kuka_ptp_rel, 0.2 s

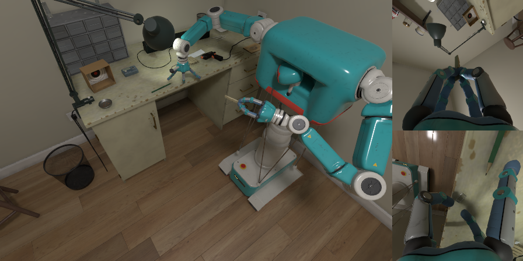R joints 7 85 -16 106 82 -80 141, 348 -524 770, -2 0 -100, -52 -86 1, 21, tips 0 -18 111, 93 0 112, 0 17 111, -94 0 110. L joints 38 39 -48 133 7 -27 50, 401 -14 994, 48 -87 7, -4 -10 -99, 3, tips 0 8 122, 5 0 122, 0 -9 123, -5 0 123. Torso joints 359. Camera 881 372 1540, -37 -52 -77, -82 57 1

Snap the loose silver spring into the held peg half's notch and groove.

R: PTP_REL {A1 0.03, A2 -0.48, A3 -0.37, A4 -0.32, A5 -0.51, A6 0.22, A7 -0.15}
R: GRIP(22.1)
L: GRIP(0.0)
